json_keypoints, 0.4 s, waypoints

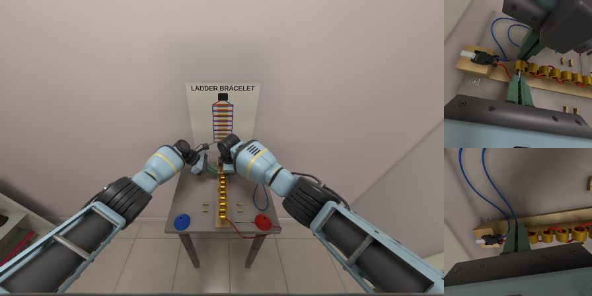R 617 -29 62, 20 -1 -98, -98 1 -20, 3. L 620 35 56, -1 -71 -71, -100 1 1, 3. Base. Head 0 40. Camera 137 0 621, 77 0 -64, 0 -100 0
{"right": {"points": [593.0, -28.4, 179.2, 628.4, -29.1, 63.9, 605.4, -28.9, 59.2]}, "left": {"points": [620.7, 119.6, 140.3, 608.0, 34.7, 55.7, 631.1, 34.5, 55.6]}, "base": [0.0, 0.0, 0.000], "head": [0.000, 0.699]}

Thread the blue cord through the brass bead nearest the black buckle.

{"right": {"points": [592.5, -28.2, 179.2, 639.2, -29.0, 66.2, 593.6, -28.6, 56.9]}, "left": {"points": [621.0, 119.9, 140.4, 610.0, 35.0, 55.8, 630.4, 34.9, 55.7]}}
